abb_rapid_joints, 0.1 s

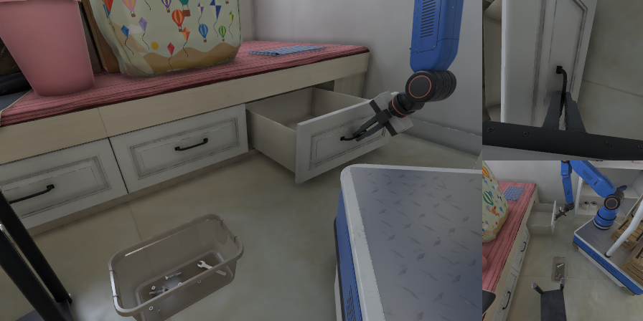R joints -13 60 135 -25 -55 80, 818 160 155, 47 47 -75, -53 -53 -66, 10. Camera -94 339 557, 84 24 -49, 24 -97 -8
MoveAbsJ [-13.5,60.4,135.2,-25.2,-55.4,80.1], vmax, fine, tool0;
g_MoveTo 9.8;

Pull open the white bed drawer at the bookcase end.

MoveAbsJ [-12.8,60.2,136.3,-25.2,-55.2,79.3], vmax, fine, tool0;
g_MoveTo 22.8;
